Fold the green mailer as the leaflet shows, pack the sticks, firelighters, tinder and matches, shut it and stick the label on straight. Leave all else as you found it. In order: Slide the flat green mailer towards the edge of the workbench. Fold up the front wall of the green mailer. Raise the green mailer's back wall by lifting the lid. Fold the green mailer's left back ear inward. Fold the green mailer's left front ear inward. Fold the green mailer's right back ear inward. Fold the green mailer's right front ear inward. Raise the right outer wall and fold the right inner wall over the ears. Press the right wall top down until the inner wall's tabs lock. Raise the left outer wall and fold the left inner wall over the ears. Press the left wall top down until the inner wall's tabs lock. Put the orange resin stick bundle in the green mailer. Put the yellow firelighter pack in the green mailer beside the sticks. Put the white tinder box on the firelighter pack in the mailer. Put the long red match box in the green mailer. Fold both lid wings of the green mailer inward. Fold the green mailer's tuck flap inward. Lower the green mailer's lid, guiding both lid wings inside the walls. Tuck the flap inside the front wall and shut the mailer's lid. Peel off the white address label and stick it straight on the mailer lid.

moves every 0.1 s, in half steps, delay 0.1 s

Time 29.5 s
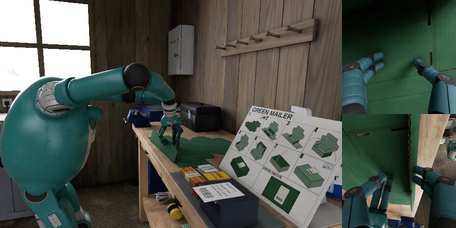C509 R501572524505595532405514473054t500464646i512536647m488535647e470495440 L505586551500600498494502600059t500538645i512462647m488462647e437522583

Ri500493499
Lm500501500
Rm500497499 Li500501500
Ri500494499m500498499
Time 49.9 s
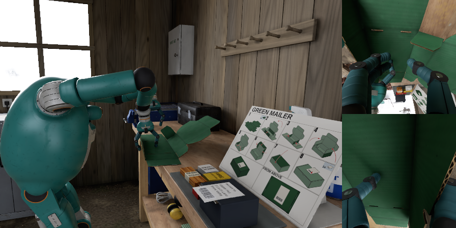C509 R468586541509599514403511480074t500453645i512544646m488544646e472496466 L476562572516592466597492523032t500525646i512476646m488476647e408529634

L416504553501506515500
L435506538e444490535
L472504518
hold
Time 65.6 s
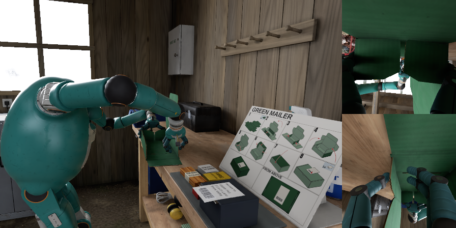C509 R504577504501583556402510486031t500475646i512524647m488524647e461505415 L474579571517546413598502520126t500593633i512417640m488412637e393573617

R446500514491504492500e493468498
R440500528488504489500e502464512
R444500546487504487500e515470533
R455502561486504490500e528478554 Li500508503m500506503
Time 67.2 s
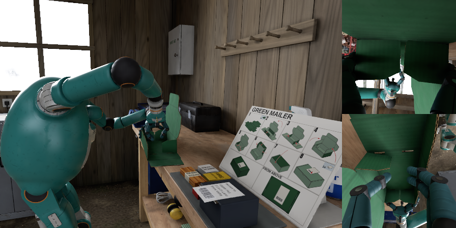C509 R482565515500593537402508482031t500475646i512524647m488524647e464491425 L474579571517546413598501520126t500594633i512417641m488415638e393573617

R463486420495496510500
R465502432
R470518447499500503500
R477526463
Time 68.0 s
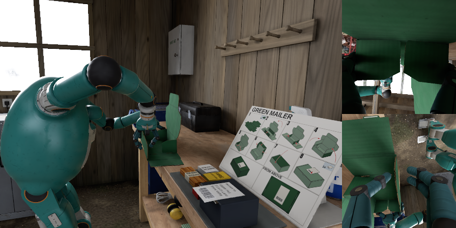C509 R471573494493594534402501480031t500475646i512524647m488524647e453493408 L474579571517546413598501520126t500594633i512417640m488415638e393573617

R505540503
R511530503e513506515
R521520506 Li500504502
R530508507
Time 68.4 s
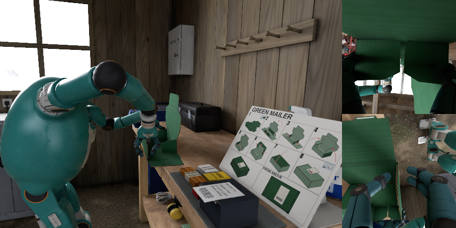C509 R474580495493594534402500480031t500475646i512524647m488524647e456495411 L474579571517546413598501520126t500594633i512417640m488415638e393573617

R537504511
R545502515
R551502525
R550502538
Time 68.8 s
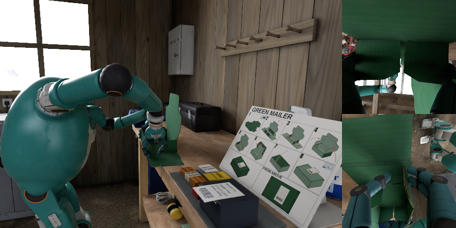C509 R483580499493594534402500480032t500475646i512524647m488525647e460498416 L474579571518546413598501520126t500594633i512417640m488415638e393573617

R538500551499498503500
R523496558499498504500e532504559
R508494563499496509500e531504561
R494494565498496513500m500497499e527508563
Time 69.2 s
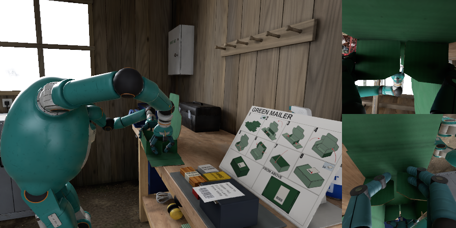C509 R489580511488594533403496477032t500475646i512524647m488525647e467499428 L474579571518546413598501521126t500594633i512417640m488415639e393573617

R479498564496496514500e524510560
R469498559498496513500e518506553
R456504550498496513500
R452500541497496511500
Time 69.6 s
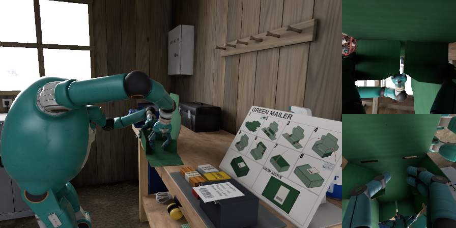C509 R482580524477592531405485474030t500475646i512524647m488522646e471501440 L474579571517546413598501520126t500593633i512417640m488415638e393573617

R467502521m500501501
R487502506501498502500t500500499m500502501
Rm500503501 Lt500494504i500505503m500507504
Rm500503501
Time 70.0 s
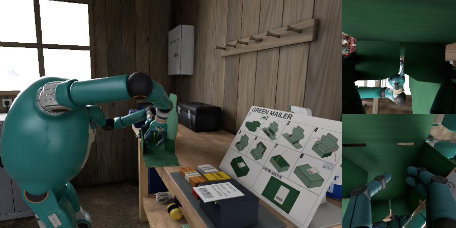C509 R477580527474592530405482473030t500476645i512524647m488521646e472502442 L474579571517546413598501519126t500592634i512417640m488415638e393573617

Rt500499500m500504501 Li500506503
Lt500493504m500508504
R503496497499502498500t500495500i500504500m500508500
R514470485503508489500t500485500i500513500m500518499
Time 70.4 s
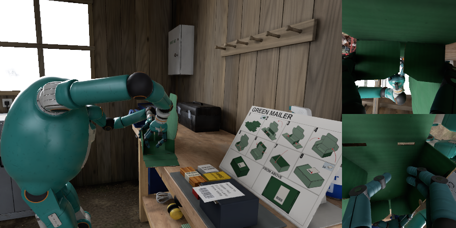C509 R478579526474592530405482473032t500474645i512524647m488523647e472502442 L474579571517546413598501519126t500592635i512417640m488415639e393573617

R527442472507512477500t500474499i500520500m500529498
R527436468509514476500m500528498e471448444
R520448466508518485500t500485500m500522498
R506460460506526500500t500492500m500513498
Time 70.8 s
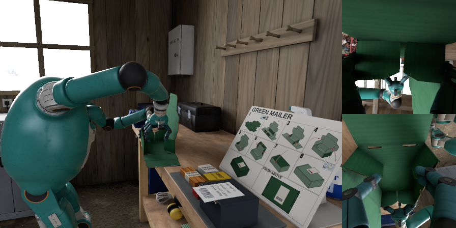C509 R483568521491593536402497482076t500452645i512542647m488550646e468494433 L474579570517546413598501520126t500592634i512417640m488416639e393573617

R492468450509536514500t500500501m500496501
R482472439513546525500t500505501m500489502
R477474430514552531500t500507501m500488502
R477476425513556534500t500505500
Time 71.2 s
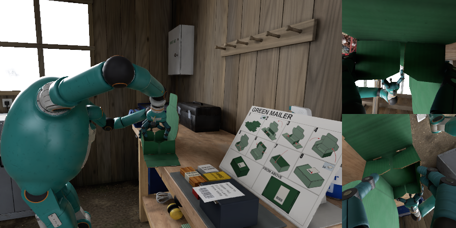C509 R480560507492587548403482517076t500452646i512544647m488548646e456491413 L474579570517546413598501520126t500592634i512417640m488416639e393573617

R480482427513558534500
R486496433516560535500
R494512437516560535500
R500524441514558535500
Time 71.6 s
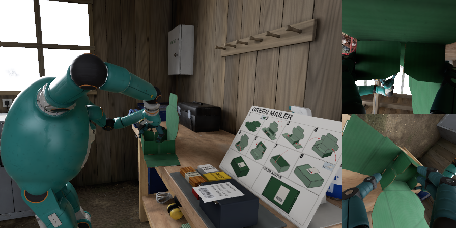C509 R477558493494580559423458549072t500455645i512544647m488545647e444492400 L474579570517546413598501520126t500592634i512417640m488416639e393573617

R503530446514558535500
R506534448515558533500
R504538448514556531500
R500550454511546526500
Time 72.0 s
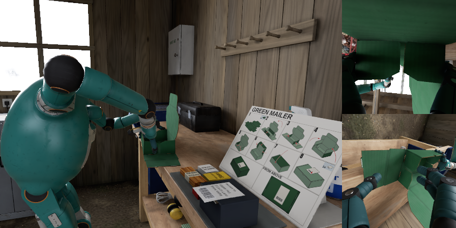C509 R478566480505572570470434569072t500455645i512544647m488545647e430494389 L474579570517546413598501520126t500592634i512417640m488416639e393573617

R498564463506532519500
R498566480503516509500
R498560494
R497550505e527510512
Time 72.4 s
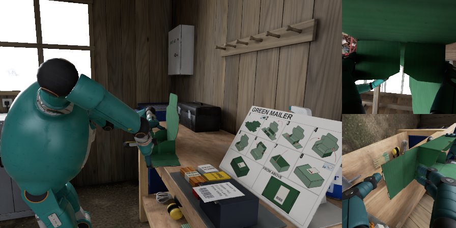C509 R478580475509570571487430570072t500455645i512544647m488545647e431496389 L474579570517546413598501520126t500592634i512417640m488416639e393573617

R497538509
R499520521
R495510529
R495502531
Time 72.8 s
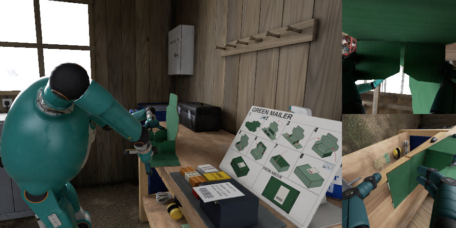C509 R477585478509570571487430570072t500455645i512544647m488545647e435498391 L474579570517546413598501520126t500592634i512417640m488416639e393573617

R495498529
R496486520
R498474513
R503464508
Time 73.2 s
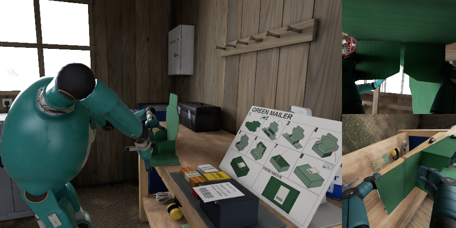C509 R476582484509570571487430570073t500455645i512544647m488545647e438497393 L474579571517546413598501520126t500592634i512417640m488416639e393573617

R504454507
R509442510
R513434515
R509432522
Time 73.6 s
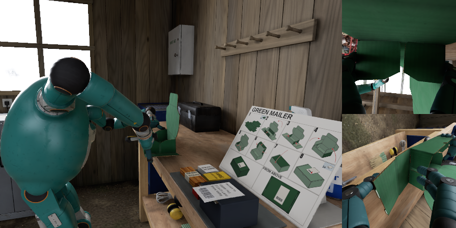C509 R478572486509570571487430570073t500454645i512544647m488545647e435495392 L474579571517546413598501520126t500592634i512417641m488416639e393573617

R502432531
R496436539e503480509
R494442546
R492448553
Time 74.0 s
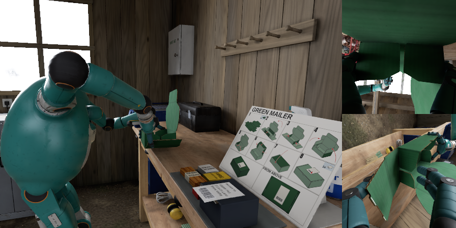C509 R478556494509570571487430570074t500454645i512544647m488545647e435490394 L474579571517546413598501520126t500592634i512418641m488415639e393573617

R490454558
R490462564
R489470569t500503501
R488480571e543474549
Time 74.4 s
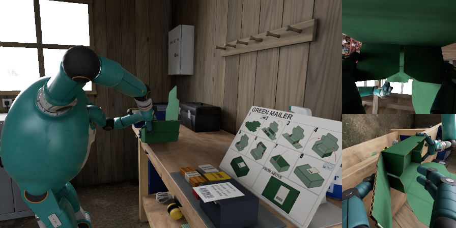C509 R475547508509570571487430570075t500453645i512544647m488545647e442485401 L474579571517546413598501520126t500592634i512418641m488415639e393573617

R488486567t500504500e540472552
R493494542t500504500e525482536
R500500506e504498507
R506506456t500503500e472520461
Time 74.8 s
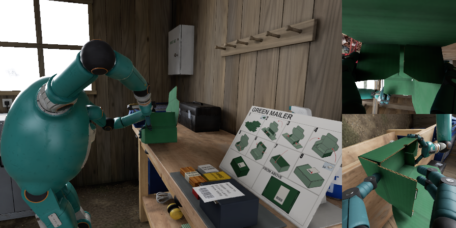C509 R474546517509570571487430570073t500454646i512544647m488545647e448482408 L474580571517546413598501520126t500592634i512418641m488416639e393573617

R512512414e445532434
R513522405e439532436
R514526413
R514524428
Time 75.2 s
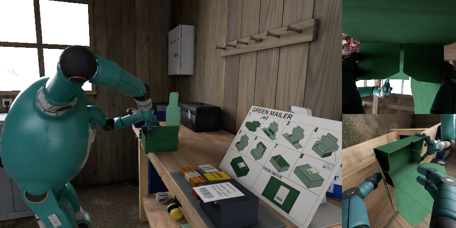C509 R477550498509569571487430570071t500456646i512544647m488545647e435488394 L474580570517546413598501520126t500592634i512418641m488417640e393573617

R513516437t500499500
R516504440
R519496443
R522506451499498503500t500499500
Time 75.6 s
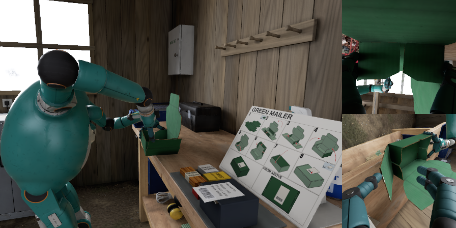C509 R480551484509570571487430570072t500456646i512544647m488545647e427491389 L474580570517546413598501520126t500591634i512418641m488417640e393573617

R524522458497496503500
R527540460495496504500
R528550457494494506500
R529560453494494506500
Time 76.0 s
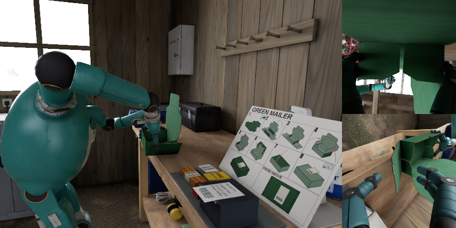C509 R486559475504572569486432572072t500455646i512544647m488545647e429492390 L474580571517546413598501520126t500591635i512418641m488417640e393573617

R531562452494494506500
R520540470495496504500
hold
R500500500
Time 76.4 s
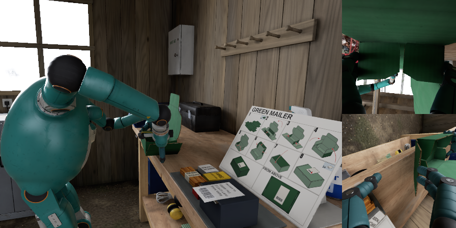C509 R490568468499574567486433573072t500455646i512544647m488545647e434493392 L474580570517546413598501520126t500591635i512418641m488417640e393573617

hold
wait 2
R502498499
hold
hold
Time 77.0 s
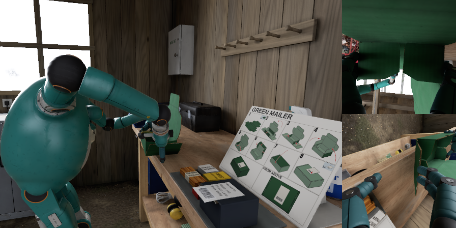C509 R490568468500574567486434574072t500455646i512544647m488545647e434493392 L474580571517546413598501520126t500591635i512418641m488417640e393573617

hold
R513514496500496500500
R525528492500494500500e532502521
R525532494500494500500
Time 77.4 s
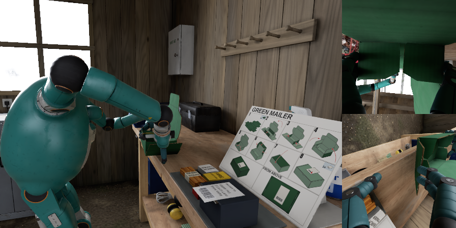C509 R493571467498574567485434573072t500455646i512544647m488545647e437493394 L474580570517546413598501520126t500591635i512418641m488417640e393573617

R521524499497496499500
R509518510496498499500
R501510521493498498500
R496506527
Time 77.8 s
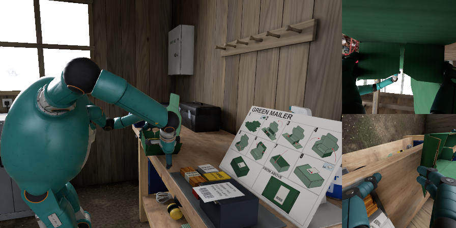C509 R495575469497576565482436575072t500455646i512544647m488545647e442494397 L474580570517546413598501520126t500591635i512418641m488417640e393573617

R494498532
R493488536504500501500
R490478541509500501500
R490472547509500503500
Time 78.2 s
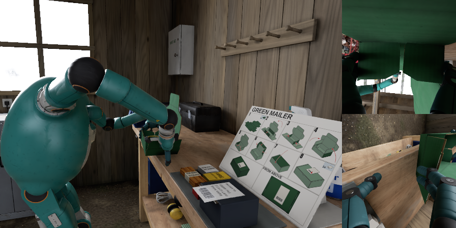C509 R494572477496575567482434573072t500455646i512544647m488545647e443494398 L474580571517546413598501520126t500591635i512418641m488417640e393573617

R492468553509500501500
R494468557506500500500i500501500
R492470558504500501500
R488476559
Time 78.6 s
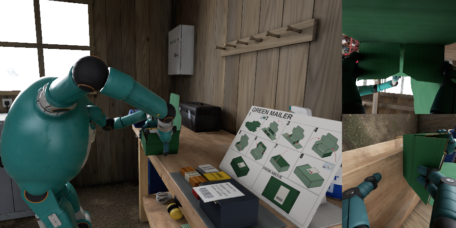C509 R492565489496571570483430570072t500455646i512544647m488545647e446492401 L474580571517546413598501520126t500591634i512418641m488417640e393573617

R487480561
R487486563
R487496563
R487508561
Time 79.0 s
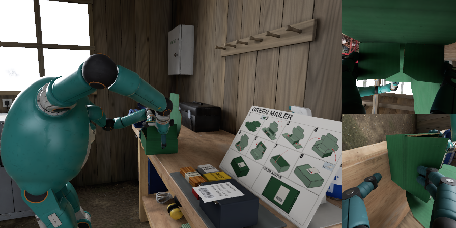C509 R489563503496571570483430569072t500455646i512543646m488545647e451491407 L474580571517546413598501520126t500591634i512418641m488417640e393573617

R488518561503500501500
R492530553506496504500i500505501
R498536539509494510500e530548522
R501524521i500504501e518538509
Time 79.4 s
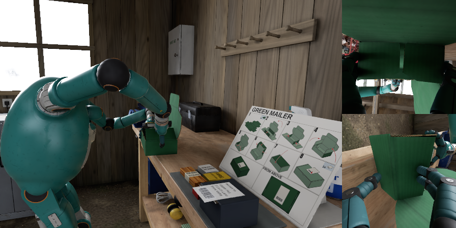C509 R487567514492568572483427567072t500455646i512544647m488545647e457493413 L474580571517546413598501520126t500591634i512418641m488417640e393573617

hold
Ri500501500
hold
R500502500i500499500
